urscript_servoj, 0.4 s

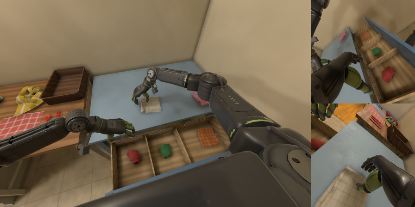R joints 73 20 -89 59 107 -57 -57, 556 -50 869, -2 -8 -100, 7 99 -8, 52, tips 15 14 125, 21 80 125, 4 80 125, -13 80 122, -28 82 109. L joints 60 53 -82 123 81 -52 -25, 329 93 904, -1 1 -100, -3 100 1, 96, tips 15 11 123, 21 -104 125, 4 -104 125, -13 -105 122, -28 -103 103. Torso joints 472. Base. Head -15 52. Camera 97 -19 1433, 59 -16 -79, -26 -97 0
servoj([1.2763, 0.3456, -1.5613, 1.0211, 1.8641, -0.9923, -0.9930]) # right
rq_move(118) # right
set_thumb([0.015, 0.014, 0.125]) # right
set_index([0.021, 0.080, 0.125]) # right
set_middle([0.004, 0.080, 0.125]) # right
set_ring([-0.013, 0.080, 0.122]) # right
set_little([-0.028, 0.082, 0.109]) # right
servoj([1.0486, 0.9287, -1.4316, 2.1421, 1.4196, -0.9102, -0.4345]) # left
rq_move(0) # left
set_thumb([0.015, 0.011, 0.123]) # left
set_index([0.021, -0.104, 0.125]) # left
set_middle([0.004, -0.104, 0.125]) # left
set_ring([-0.013, -0.105, 0.122]) # left
set_little([-0.028, -0.103, 0.103]) # left
set_torso([0.472])
set_base([0.000, 0.000, 0.0000])
set_head([-0.2632, 0.9090])

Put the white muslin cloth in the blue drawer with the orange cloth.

servoj([1.2333, 0.3281, -1.5431, 0.9683, 1.8678, -0.9745, -1.0441]) # right
set_ring([-0.013, 0.081, 0.122]) # right
set_thumb([0.015, 0.011, 0.124]) # left
set_index([0.021, -0.103, 0.124]) # left
set_ring([-0.013, -0.105, 0.121]) # left
set_base([0.000, 0.000, 0.0001])
set_head([-0.2646, 0.9090])
